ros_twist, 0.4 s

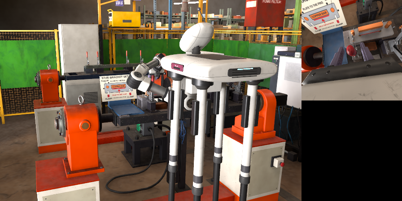R 708 55 1238, 69 2 -72, 1 -100 -2, 50. Base. Camera -1309 882 1602, 90 -36 -24, -37 -93 0

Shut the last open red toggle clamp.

twist: {linear: {x: -0.042, y: 0.003, z: 0.005}, angular: {x: 0.00, y: 0.00, z: 0.00}}
gripper: {position: 0.051}
cmd_vel: {linear: {x: 0.000, y: 0.000}, angular: {z: 0.000}}
